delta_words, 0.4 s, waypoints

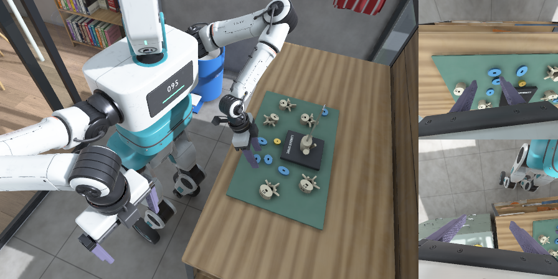R -161 609 209, 0 100 0, 60 0 80, 128. L 189 826 561, 42 90 -10, 23 0 97, 66. Base. Camera 889, 2 79 61, 100 -2 0

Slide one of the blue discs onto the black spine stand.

R right 0 L right 11 down 21 away 20 cw 1 B500500500
